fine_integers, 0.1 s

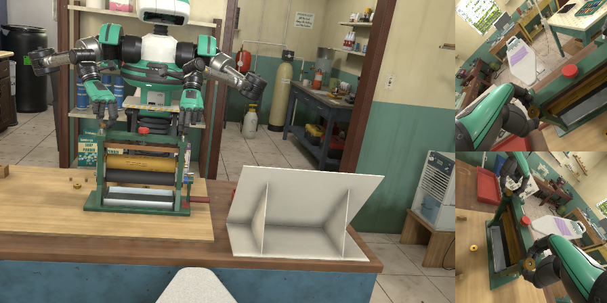R 545 -129 280, 1 -1 -100, 68 73 0, 20, tips 15 29 124, 24 64 125, 6 64 124, -10 41 58, -21 40 52. L 543 122 279, 0 -1 -100, -100 2 0, 20, tips 15 -29 124, 23 -65 124, 6 -64 124, -10 -40 59, -21 -39 53. Base. Camera 1789 88 630, -94 14 -31, 11 99 12
54492,-12898,27954,11425,29114,-163,2008,1484,2897,12439,2375,6392,12498,648,6419,12449,-1010,4060,5758,-2131,4026,5193,54299,12239,27930,21972,-22364,82,2003,1499,-2940,12377,2343,-6488,12444,635,-6399,12435,-995,-3986,5865,-2101,-3926,5285,0,0,0

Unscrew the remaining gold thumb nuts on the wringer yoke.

54622,-12858,27794,4842,30965,-104,509,1541,3906,12132,2282,5822,12386,648,6172,12349,-1019,4121,5706,-2096,4053,5149,54485,12125,27995,26332,-17112,33,503,1861,-4766,11865,2255,-5727,12266,573,-5623,12154,-971,-4088,5692,-2073,-4010,5187,-7,1,-1
